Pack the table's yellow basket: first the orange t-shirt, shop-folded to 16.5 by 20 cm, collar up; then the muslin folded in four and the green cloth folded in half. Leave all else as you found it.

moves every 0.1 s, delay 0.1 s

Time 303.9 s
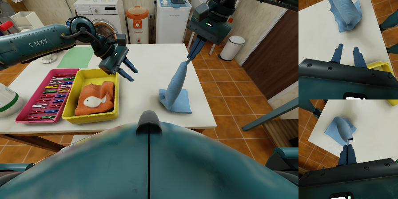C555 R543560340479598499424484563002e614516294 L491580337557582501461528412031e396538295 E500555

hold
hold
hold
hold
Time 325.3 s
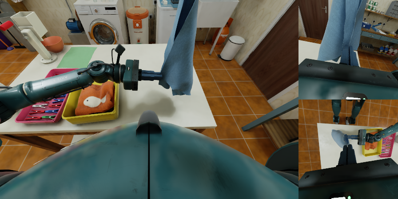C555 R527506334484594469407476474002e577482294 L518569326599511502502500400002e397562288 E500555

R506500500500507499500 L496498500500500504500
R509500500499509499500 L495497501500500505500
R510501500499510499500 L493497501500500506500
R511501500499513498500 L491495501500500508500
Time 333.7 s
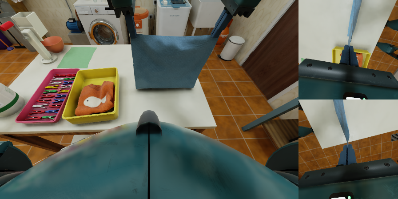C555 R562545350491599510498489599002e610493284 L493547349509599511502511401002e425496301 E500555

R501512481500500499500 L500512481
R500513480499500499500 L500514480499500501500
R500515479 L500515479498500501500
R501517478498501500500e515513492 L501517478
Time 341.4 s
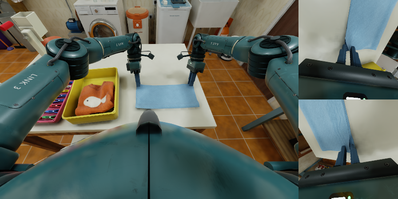C555 R563613357495589456498544590016e583541312 L492614354507590456502456410017e453543314 E500555

L500498501
R500500502501500500500 L501498502
R500500503 L501498503501500500500
R500499504502500500500 L500499504502500500500
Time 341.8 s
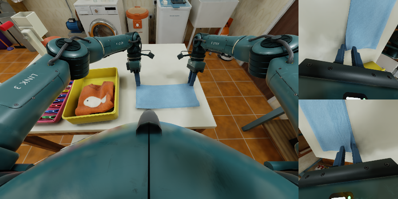C555 R563612358494590456498543590020e583540312 L492613354507590456502456410020e454543314 E500555

R500499505503500500500 L499499506503500500500
R500498507504500500500 L499499507503500500500
R500499509504500500500 L500499508504500500500
R500499510505500500500 L500499510505500500500
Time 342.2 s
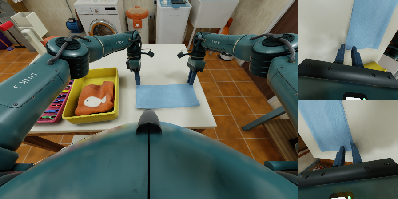C555 R563612360494592460498540592020e583540312 L491613357507591460502460409020e454543314 E500555

R499496509507500500500 L500496509507500500500
R499491508509500501500 L500492507509500500500
R500485506511500501500 L500486505511500501500
R500482503512500500500e525473491 L500483502511500501500
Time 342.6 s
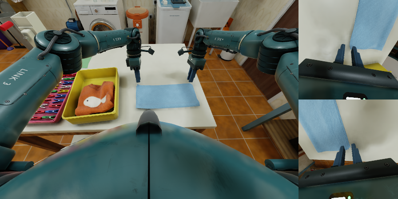C555 R563610364494595470498530595020e586536312 L491610360507595470502470405020e450539315 E500555

R500481500510500500500e521473491 L500483499510500500500
R500484498508500500500 L500485496508500500500e481477498
R500488497506500500500 L500489496505500500500
R500492497 L500492497503500500500
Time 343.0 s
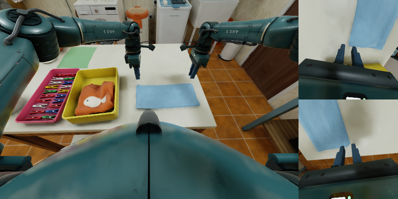C555 R563603363494598484498516599020e595526308 L492604360507598484502484401020e440529314 E500555

R500496498501500501500
L500499500501500500500
hold
L500499500
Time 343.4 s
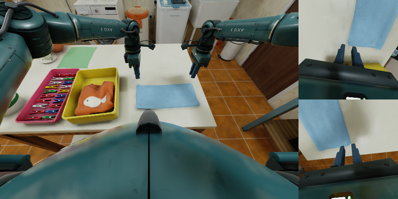C555 R563601363493599486498514599020e598524306 L492602359507599486502486401020e438526314 E500555

R499500500500500500525 L500500500500499500525
R499500499501499500500
R499500497501498500500 L501499500499498500500
R500499494502496500500 L503499500499496501500
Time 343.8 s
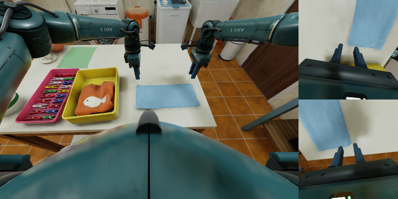C555 R563601362493599486497514599034e598524306 L492602359507599486503486401037e438526314 E500555

R498498491502494500500 L504498501499494501500
R497498488503492500500 L505498501499492502500
R497499486504490500500 L506498501499490502500
R496498483504487500500 L508498501499488502500
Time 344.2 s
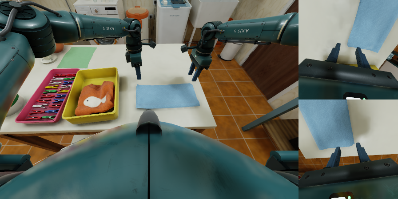C555 R562601358495599489487510599045e601522304 L494601359506599485513484402045e440526314 E500555

R494498481505485500500 L510498501498486502500
R492498479505484501500 L512499500498484503500
R491499478506483501500 L513499500498483503500
R490499478506482501500 L513499500498482503500
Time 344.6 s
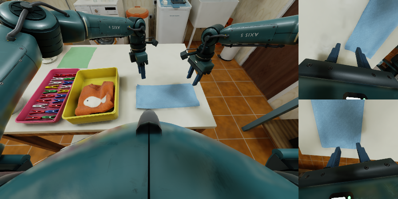C555 R559600350496600495466503594045e607519300 L498601360506599484534483407045e445526315 E500555

R489499480506482501500 L513499500498482503500
R488500481506482500500 L514500500498482504500
R487500481505482499500 L515500500498482504500
R484501481504482499500e499493499 L517501500499482504500
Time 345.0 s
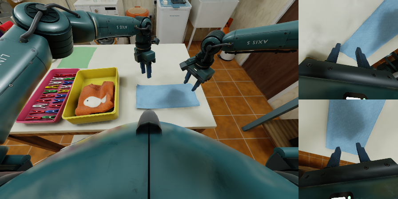C555 R555600341496600503443495582045e611517296 L504601360505598483558483420045e451527315 E500555

R482502480504482498500 L518503500499482504500
R480504480504481498500 L520504499499482504500
R479504480504481498500 L521505498499482504500
R479505482503481498500 L521505498500481504500
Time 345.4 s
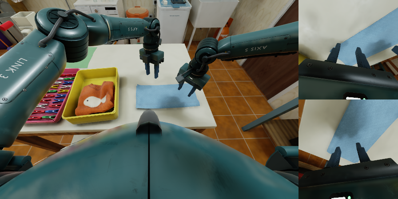C555 R548601334497600508425493566045e609515297 L510601359504598482575485436045e459529314 E500555

R478506483503481497500 L520506497500481504500
R480506486504481497500 L518506497499482504500
R482506489504482498500 L516506497499482504500
R486506492503484498500 L513506498500484504500
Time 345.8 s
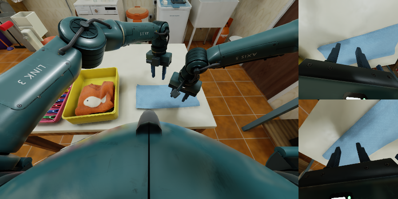C555 R539604327499599513408494539045e604515301 L519604358503598482592490462045e468532312 E500555

R488505495502486498500 L510506498500486504500
R489505497501488498500 L509506498500489503500
R489505497500490498500e487499507 L509506498500490502500
R490505498500490498500e486499507 L508507497500490502500
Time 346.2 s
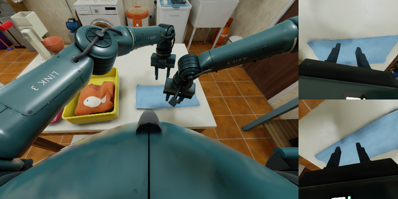C555 R534606325499599515402496520045e599515304 L524606357502599483598495480045e475535310 E500555

R491505498501490498500 L507507497500490502500
R493505499501491499500 L506506498501491502500
R495504499501492499500 L505506498501492502500
R496504499500493499500 L503505498500493502500
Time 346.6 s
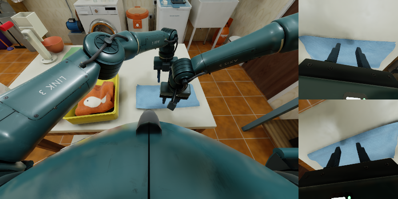C555 R531608324499599515400498508045e595516306 L526609356501599483600497493045e478538309 E500555

R497504499500494498500 L502505498500494501500
R498503500500495499500 L501504499500495501500
R499502500501496499500 L501503500500496501500
R500501500501497500500 L501502499500497501500
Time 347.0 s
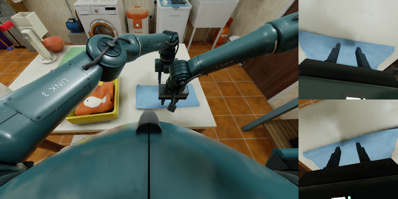C555 R529610324500599515400500498045e593516307 L528611355501599484600500503045e480539308 E500555

R500501499500498500500
L499501500
hold
hold
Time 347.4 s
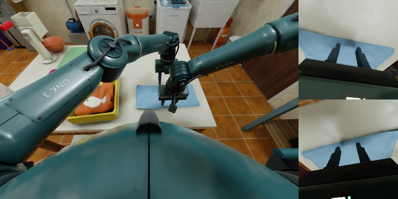C555 R529610324500599516400500496045e592517307 L528612355500599484600500505045e480539308 E500555

hold
R500502501 L501502500
R500505501 L501505499501500500500
R500507501 L501507498e494504502
R500507501 L500506499501500500500e494505502
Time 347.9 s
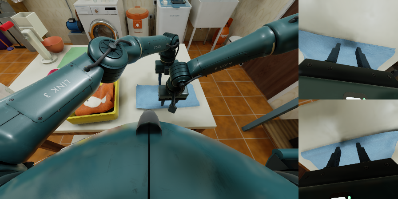C555 R529611324500599516400500496045e592517308 L528613355500599485600500504045e480540308 E500555

R500507501 L500506499501499500500
R500506501 L500505500
L500504500501500500500
R500501500 L501501500
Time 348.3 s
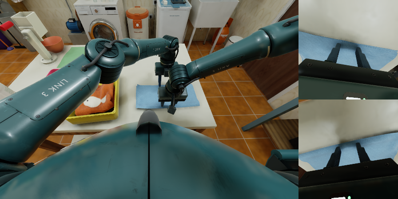C555 R529614324500599516400500496045e592519308 L528615354500599486600500505045e478541309 E500555

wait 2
L500500500
R500501500 L500501500
R500502501 L500503499
R500503501 L500504499
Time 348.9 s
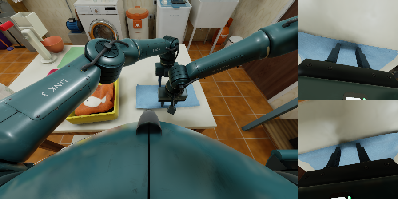C555 R529614324500599516400500496045e592519308 L528615354501599486600500505045e478541309 E500555

R500503500 L499504500
R500503500 L499503500
R500503500 L500504499
R500503501 L500504499
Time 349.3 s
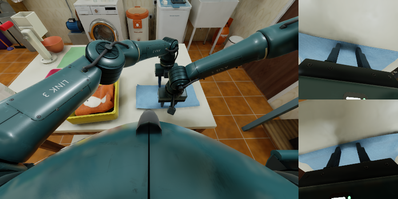C555 R529615325500599516400500496045e591520309 L528617354501599486600500505045e478542309 E500555

R500503501 L500504499
R500504501
hold
R500503500
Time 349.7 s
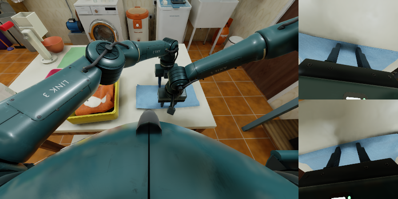C555 R529616325500599516400501496045e591520309 L528617354500599487600500505045e478542309 E500555

hold
hold
R500503500500500501492 L500504499499500500492
hold
R500503500500500500492
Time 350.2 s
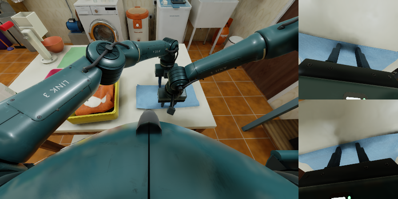C555 R529616325500599516400501496038e591520309 L528617354500599487600500505038e478542309 E500555

R499503500500500500492 L501503500499500500492
R499503501499500501492
R500503501499500501492 L501504499500500500492
R501503500500500501492 L500504499
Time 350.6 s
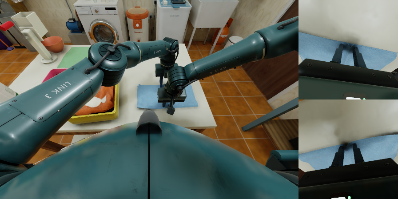C555 R529616325500599516400501496022e591520309 L528617354500599486600501505025e479543308 E500555

R500503500500500500492 L499503500500500500492
R500503500500500500492
R500503500500500500494 L500503499499500500494
hold
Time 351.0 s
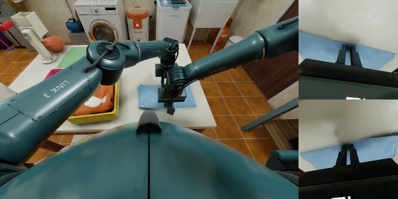C555 R529616325500599516400501496007e591520309 L528617354500599487600501505010e478542309 E500555

R500503500499500501497 L500504499499500500497
hold
R500503500500500500500 L500503500500500500497
hold
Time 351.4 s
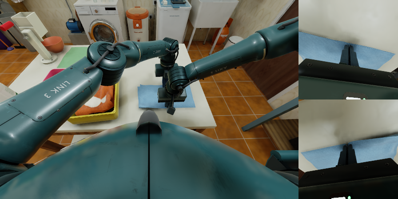C555 R529616325500599516400501496003e591521309 L528617354500599486600500505002e479543308 E500555

R500503500500500500497 L499504499
hold
hold
hold
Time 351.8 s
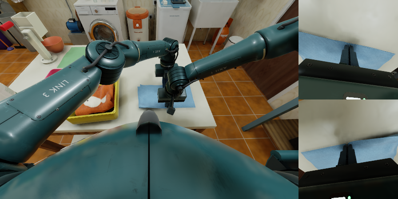C555 R529616325500599516400501496003e591520309 L528617354501599487600500505002e478542309 E500555

L500503500
R500504500
L499504499
R500503500
hold
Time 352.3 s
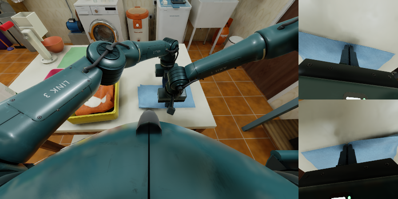C555 R529616325500599516400501496003e591520309 L528617354500599487600500505002e478542309 E500555

L500504500
L500503500
hold
hold
